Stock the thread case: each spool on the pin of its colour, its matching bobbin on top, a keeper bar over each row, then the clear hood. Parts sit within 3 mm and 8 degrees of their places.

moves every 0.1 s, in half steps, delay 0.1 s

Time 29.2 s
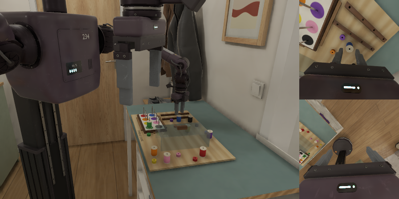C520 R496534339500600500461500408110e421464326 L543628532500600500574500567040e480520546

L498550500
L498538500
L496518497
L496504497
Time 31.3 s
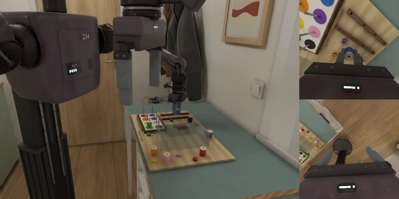C520 R496534339500600500461500408110e421464326 L535625535500600500574500567025e469518551

L406460531e401490521
L405462533e403486511
L410468530e406488505
L423480526
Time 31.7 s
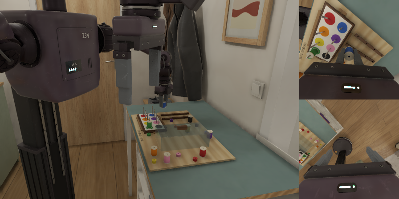C520 R495534340500600500461500408110e422464326 L515617543500600500574500567025e446515554

L438492522
L459498514
L479500507
hold
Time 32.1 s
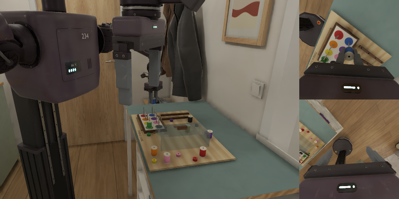C520 R496534339500600500461500408110e422463326 L503616547500600500574500567025e437513553

L496500499
hold
hold
L498508500
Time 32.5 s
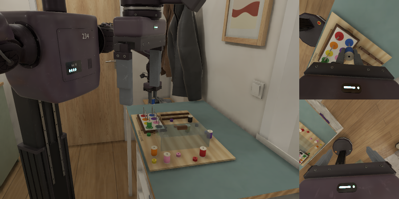C520 R496534339500600500461500408110e422464326 L503616547500600500574500567025e437513553

L498516500
L498520500
L498520500
L498510500
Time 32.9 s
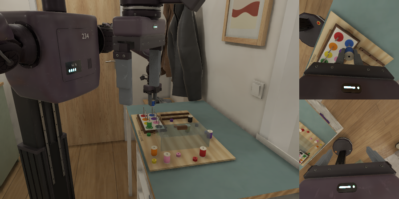C520 R496534340500600500461500408110e422464326 L503620547500600500574500567025e439514553

hold
hold
L496520499
L498542500e520514503
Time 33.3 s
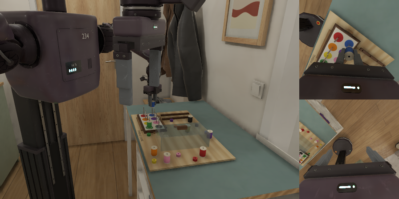C520 R495534339500600500461500408110e422464326 L503623547500600500574500567025e440514553

L500554500
L500556500502500498500
L498538500
L498516498500500498515
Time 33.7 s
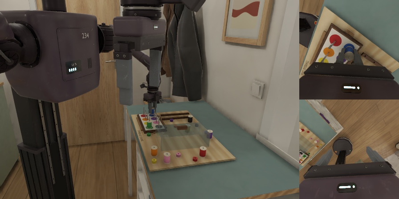C520 R496534340500600500461500408110e422463326 L503634548500600501574500567025e446517554

L496504497
L496500497500500500500
hold
L498498500
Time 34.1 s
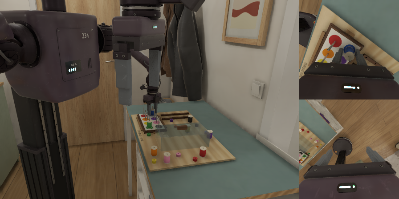C520 R495534339500600500461500408110e422463326 L503635547500600500574500567040e447517554

hold
hold
hold
L498470500
L498444500
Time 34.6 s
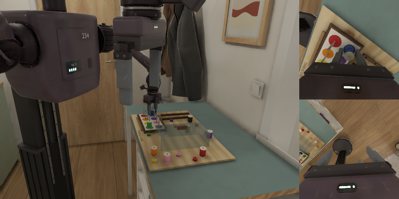C520 R496534340500600500461500408110e422463326 L503635547500600500574500567040e446517554

L496430497e462492498
L498428498
L509448495
L522476491
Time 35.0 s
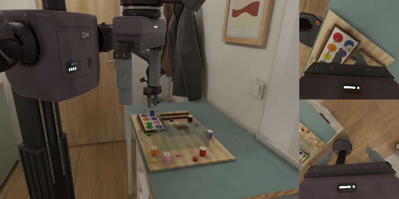C520 R495534339500600500461500408110e422463326 L503619547501600501574499567040e439514553

L554502482
L583518475
L598522471e606520495
L600522470e610520485
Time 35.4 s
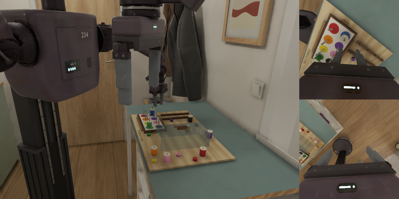C520 R496534340500600500461500408110e422463326 L518621543500600500574500567040e456517553

L600520470e611516475
L600518468
L598514469
L596510471
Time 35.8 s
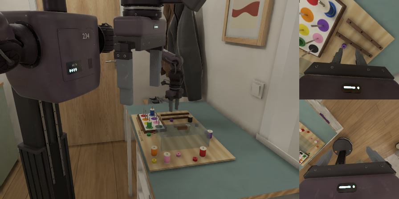C520 R496534339500600500461500408110e421463326 L541626536500600500574500567040e480520546

L585504473
L566500478
L538496488
L517494495
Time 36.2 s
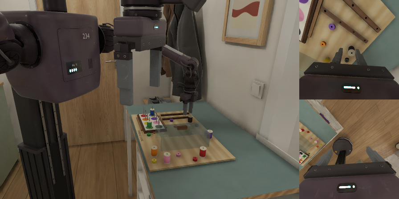C520 R496534339500600500461500408110e421463326 L558627531500600500574500567040e493522538

L504496499
hold
hold
hold
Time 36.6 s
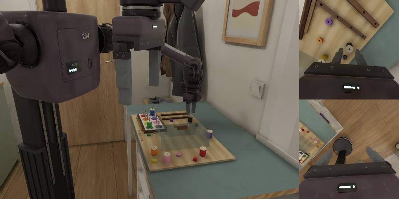C520 R495534340500600500461500408110e421463326 L560627531500600500574500567040e494522537

L498508498
L496522499
L496540499
L496550501
